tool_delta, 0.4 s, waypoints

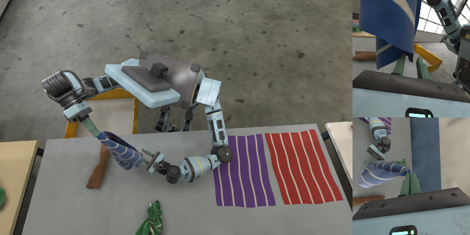R -329 651 269, 49 61 -62, 18 -77 -62, 2. L -240 1021 297, -83 6 55, 55 0 83, 29. Base. Camera 2000, -4 89 45, 100 5 0

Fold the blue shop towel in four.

R500500500500500500498 L500500501500500500493 B500500500
